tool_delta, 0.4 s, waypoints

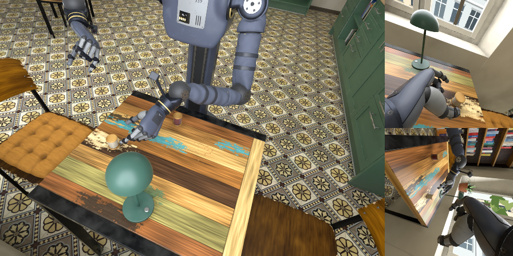R -348 406 632, -30 61 -73, 92 0 -38, 48, tips 15 4 125, 15 90 125, 6 44 74, -10 40 65, -22 39 59. L -175 531 454, -82 57 0, 0 0 100, 48, tips 15 -4 125, 16 -90 126, 6 -44 74, -10 -40 66, -21 -39 60. Camera 1374, 6 74 67, 100 -9 0

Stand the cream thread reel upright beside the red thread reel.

R500500500500500500501t500500500i500500500m500500500r500500500l500501499 L494499531500501500494t500494500i499505500m500500499r500500500l500500500
